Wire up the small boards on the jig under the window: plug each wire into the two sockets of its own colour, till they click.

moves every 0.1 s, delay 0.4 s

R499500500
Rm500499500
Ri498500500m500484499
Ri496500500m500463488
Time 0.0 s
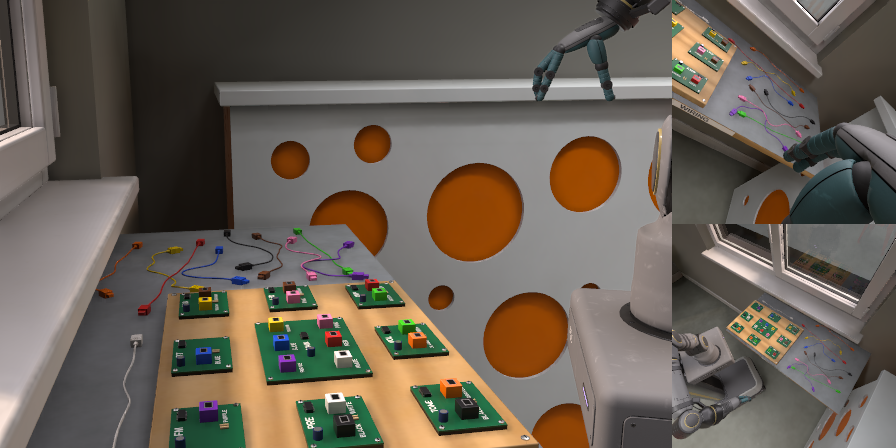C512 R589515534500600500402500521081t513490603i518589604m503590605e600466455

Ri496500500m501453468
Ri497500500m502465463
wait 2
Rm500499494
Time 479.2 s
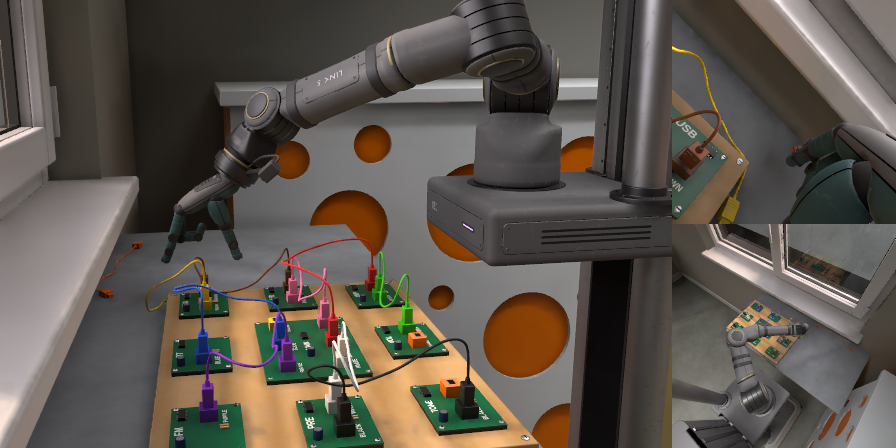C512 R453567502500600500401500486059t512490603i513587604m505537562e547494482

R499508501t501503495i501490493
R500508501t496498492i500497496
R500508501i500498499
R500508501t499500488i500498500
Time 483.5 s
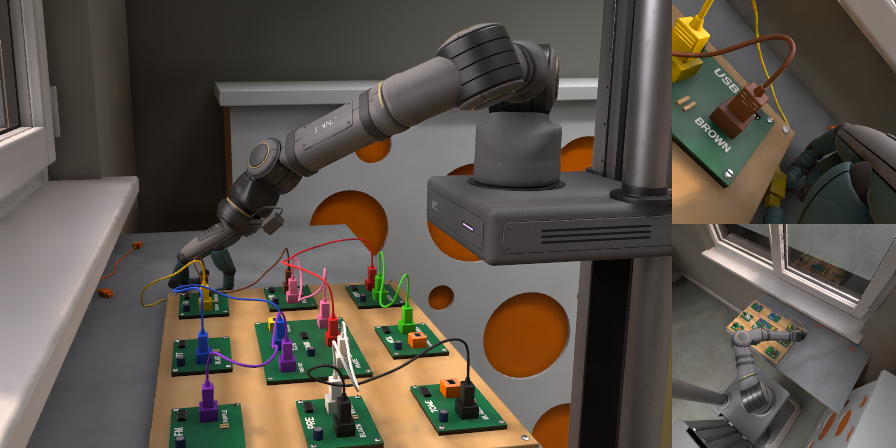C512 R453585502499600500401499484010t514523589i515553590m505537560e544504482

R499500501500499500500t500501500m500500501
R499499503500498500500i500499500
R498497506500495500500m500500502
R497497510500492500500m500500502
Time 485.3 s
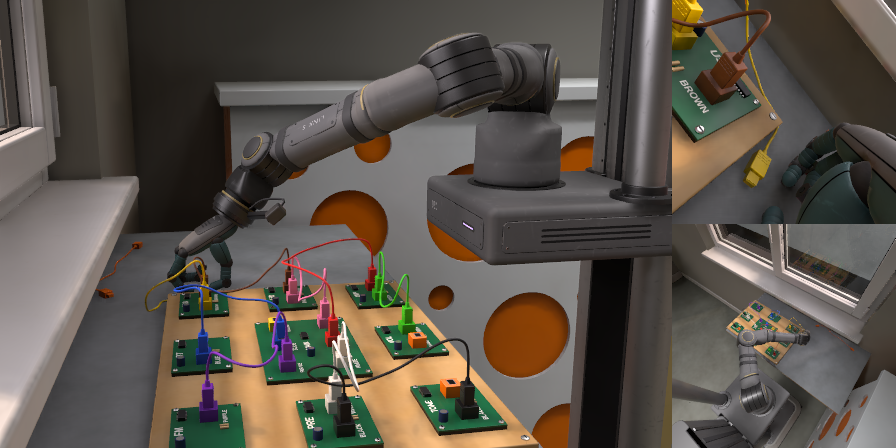C512 R452584508499600500406499467011t514522590i515556591m505536562e539506484

R504498490483507509500
R503499489487505507500e506504497
R501500488e506504497
R499501490
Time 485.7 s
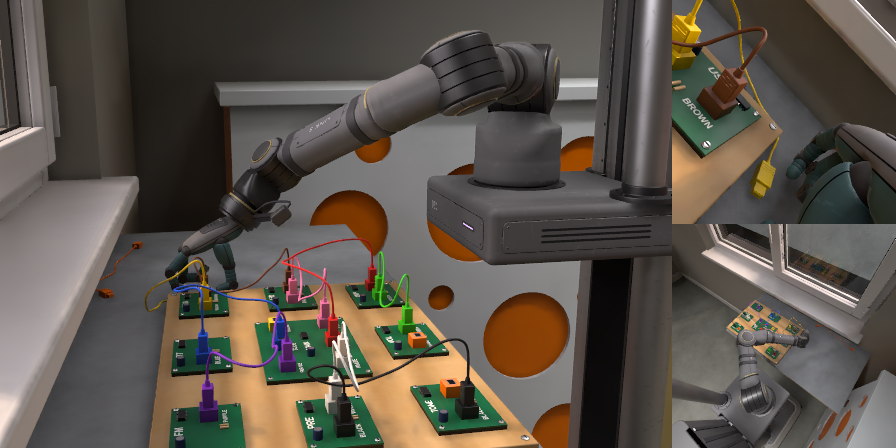C512 R453583505493599488405490471025t513513591i514565591m505536562e539506484

R496501492
R494501496
R493501498
R492501500
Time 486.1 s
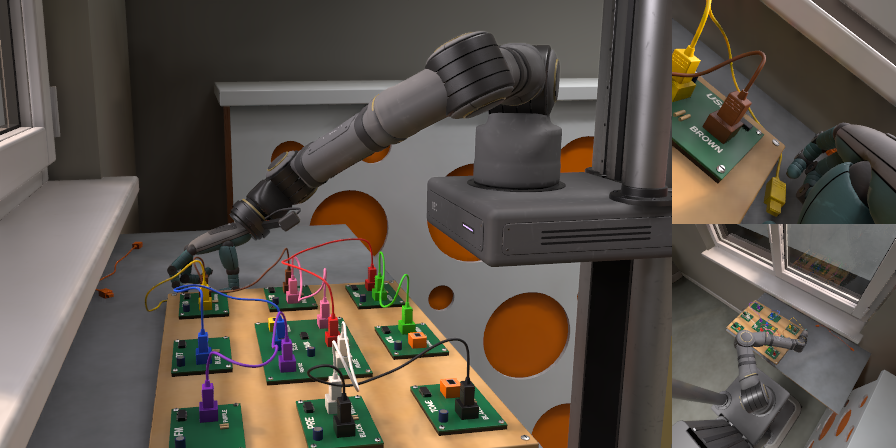C512 R453583501485596476404480478025t513513590i514565591m505536562e541506483

R492501502t501500500
R492501506
R492501508
R491501510
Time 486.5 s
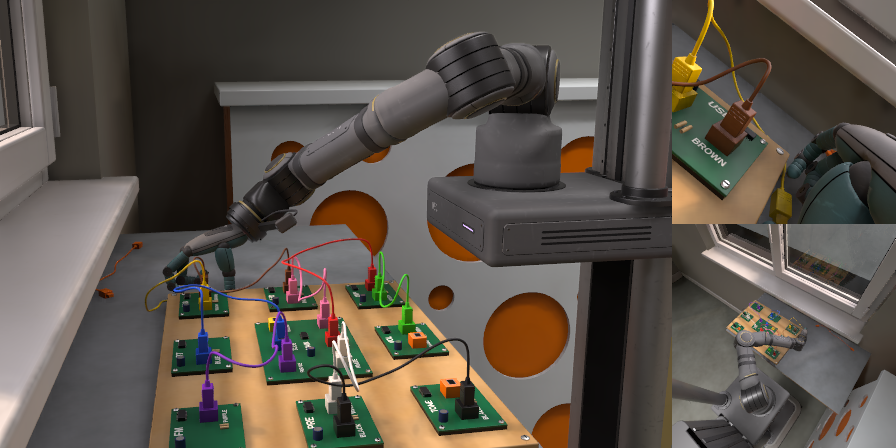C512 R452583499485596476404480479025t513513590i514565591m505536562e541507483

R491501511t499499500
R490500512
R489500513e488506505
R488500512
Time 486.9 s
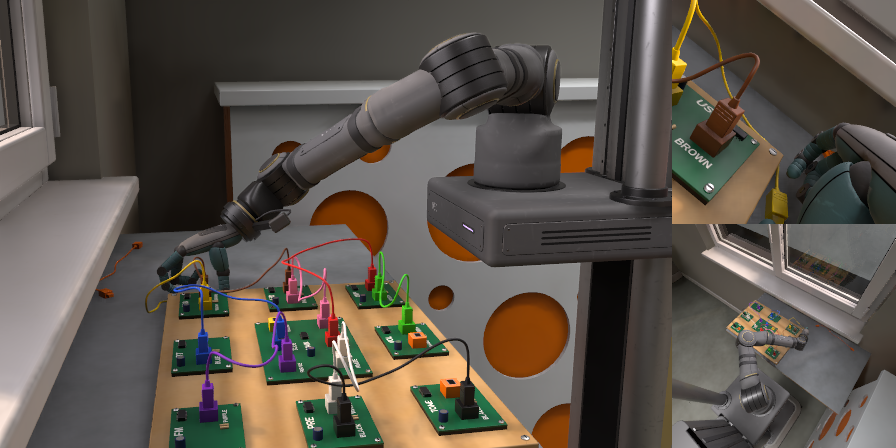C512 R450583501485596476404480479025t515513590i514565591m505536562e539507484

R489498510
R495491505
R501482501t499501501
R506476498t499501500
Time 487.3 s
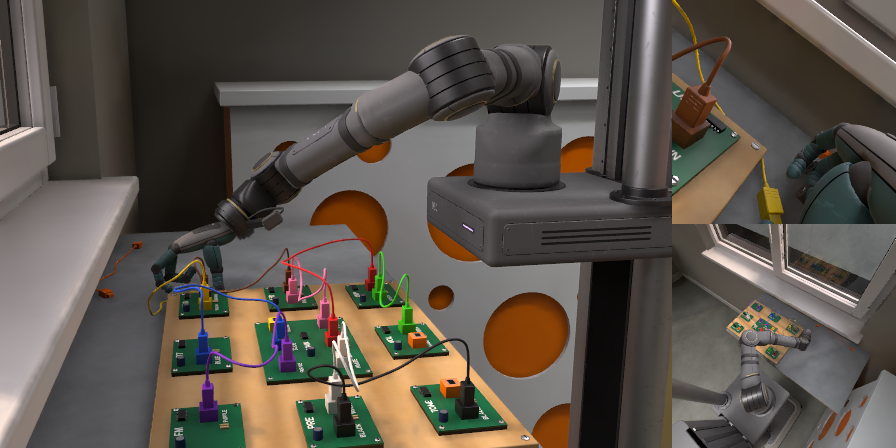C512 R447583504485596476404480479026t514512590i514565591m505536562e536507485

R508475496e510484495
R507481497e510489495
hold
hold
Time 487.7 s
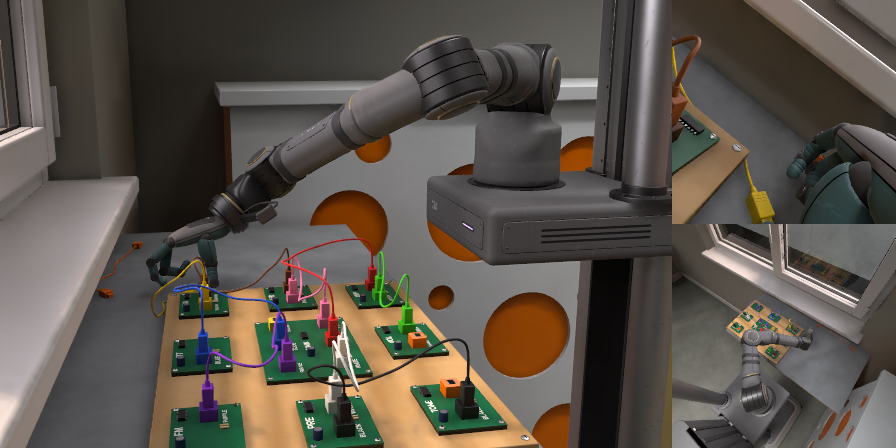C512 R445580505485596476404480479026t513513591i514565591m505536562e534507487

hold
hold
hold
R499492501t501504500i500495500
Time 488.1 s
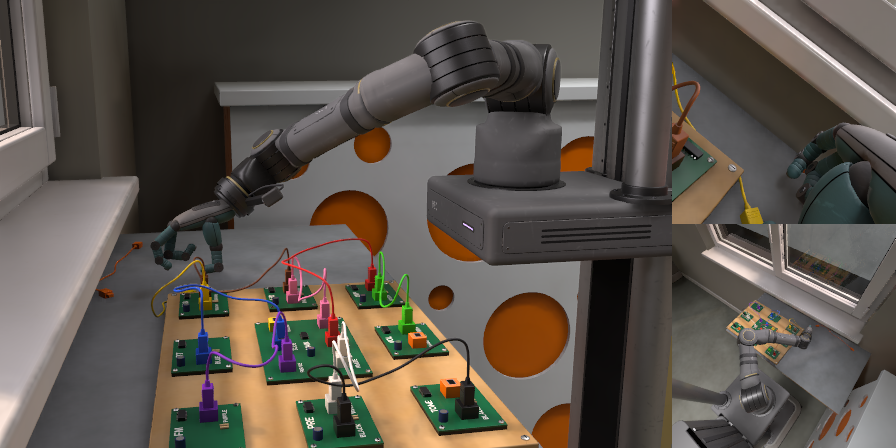C512 R447575504485596476404479479025t513513590i514565591m505536562e537503485

R499482501
R500467501i500495500e506480500
R500454501i500495500e509473500
R500445500t500502500e511469501
R500441500t500502500i500498500e512468502
R500447501t500504500e511472503
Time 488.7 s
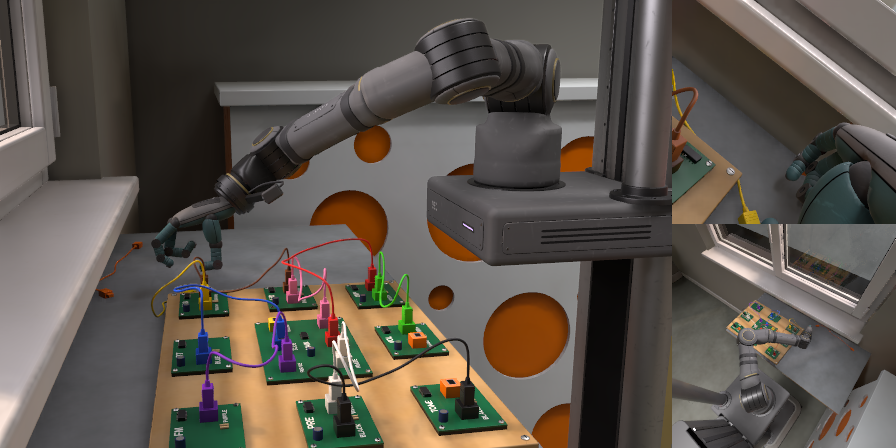C512 R447573504485596476404480479021t513516590i514562591m505536562e538502485

R500456501t500501500i500498500e510477503
R500468501t501503499i501495498m500500498e506484503
R500477501t501500500i500499500m500501500e505489502
R500486501t501501500i500502500m500500501
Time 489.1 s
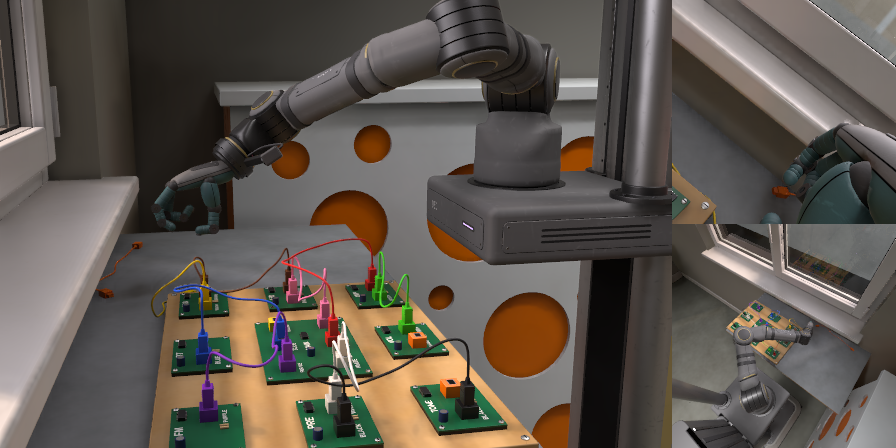C512 R447559504485596476405479479016t514519590i514557592m505536562e541493485

Rm500500501
hold
hold
hold
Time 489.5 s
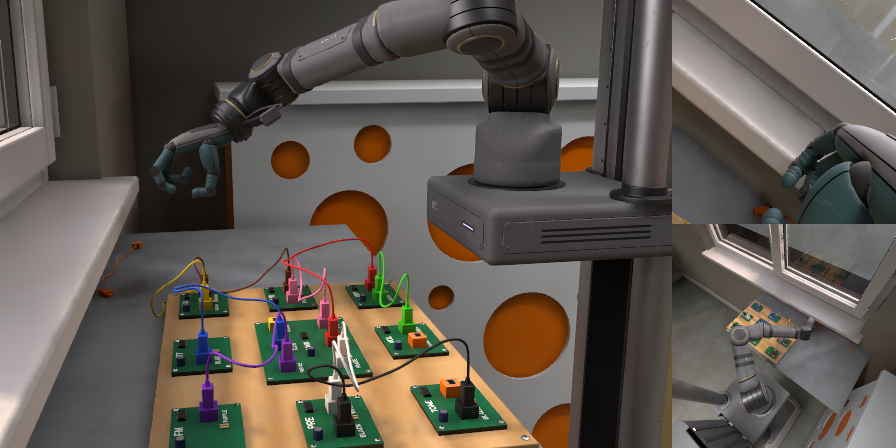C512 R447547504485596476404479479012t514521590i515554591m505537561e543487486

B500501500
B500507500
B500519500
B500534500
B500547500
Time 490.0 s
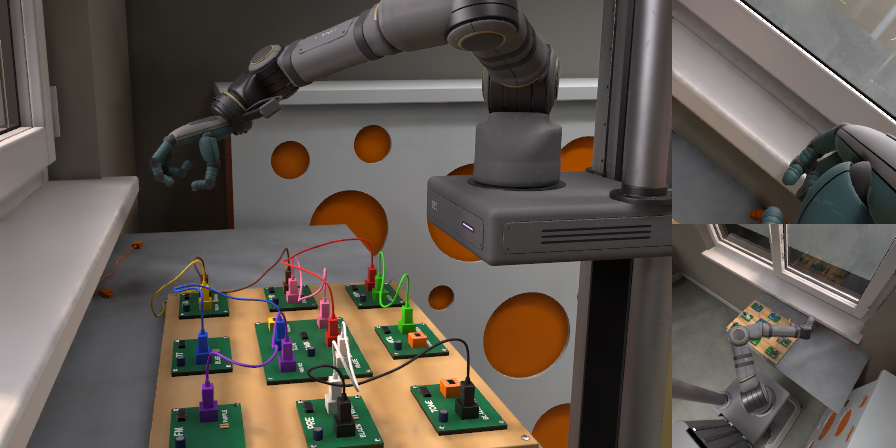C512 R447545504485596476404479479013t515522590i514557591m505537563e544486486

B500557500
B501564500
B501568500
B501568500
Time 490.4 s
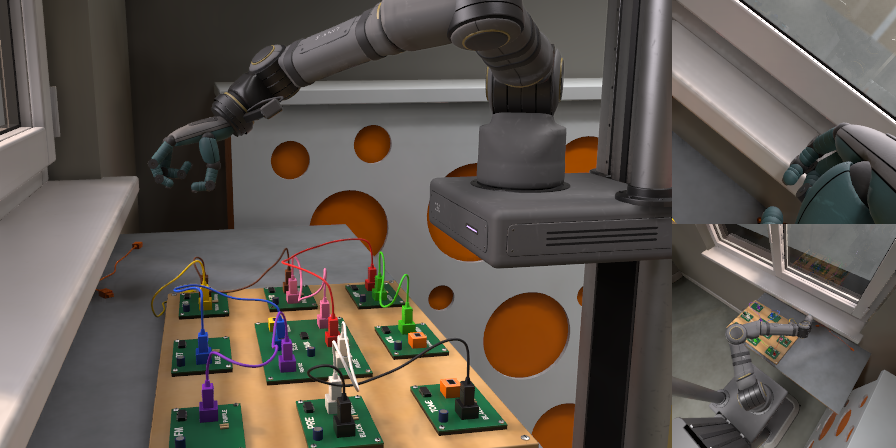C512 R448545499485596475404479479013t515522590i514557591m505537563e545486480

B500564500
B500558500
B500548500
R499499502 B500536500
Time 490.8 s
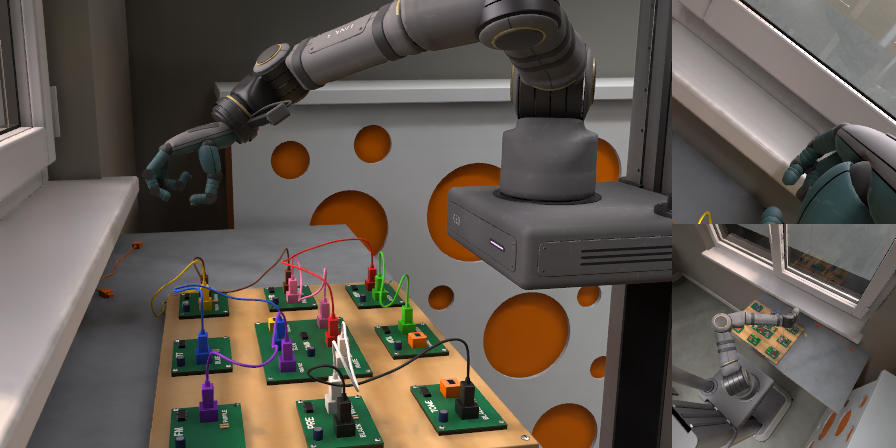C512 R453545474485596476404479479013t515522590i514557591m505537563e549486456

B500522500
hold
hold
hold
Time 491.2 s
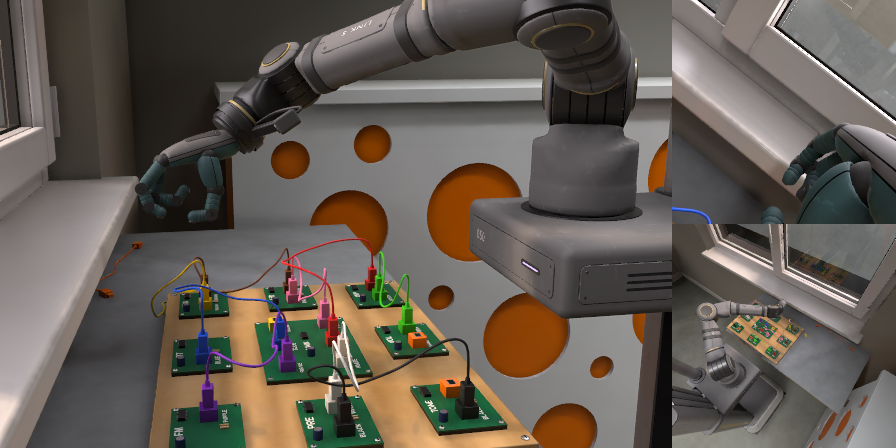C512 R457545451485596476404479479013t515522590i514557591m505537563e553486433

hold
hold
hold
hold
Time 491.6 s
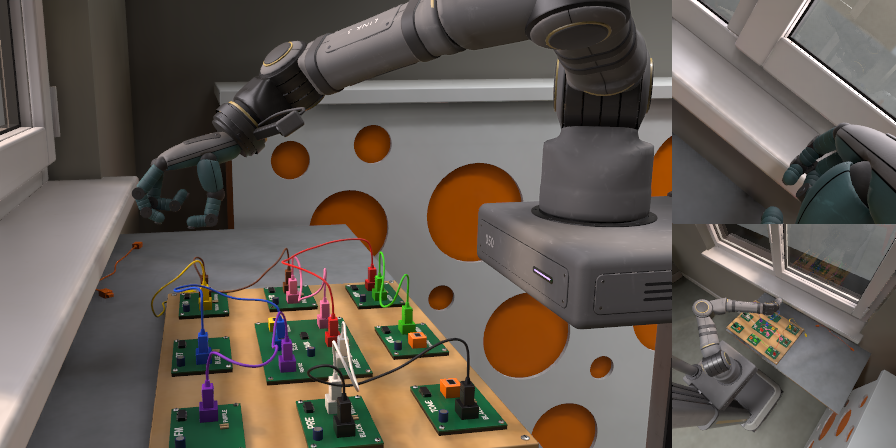C512 R458545446485596476404479479013t515522590i514557591m505537563e554486427

R498500509
R497500519
R494500535501502499500
R491499548502505497500e476502513
